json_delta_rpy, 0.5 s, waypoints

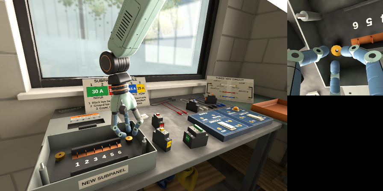R 431 141 56, -15 -15 -98, 69 69 -21, 25, tips 0 -22 145, 17 10 145, -18 10 145. Base. Camera 32 279 330, 86 -41 -30, -42 -91 5

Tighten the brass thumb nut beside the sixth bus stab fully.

{"arm": {"position": {"x": -0.2, "y": 1.0, "z": -26.3}, "rotation": {"roll": 0.4, "pitch": -0.4, "yaw": 4.8}, "grip": 0.23, "thumb": {"thumb_x": 0.0, "thumb_y": -2.4, "thumb_z": 1.6}, "index": {"index_x": 3.8, "index_y": 1.9, "index_z": 1.9}, "middle": {"middle_x": -3.7, "middle_y": 1.9, "middle_z": 1.7}}, "base": {"forward": -0.1, "left": 0.0, "turn_left": 0.0}}
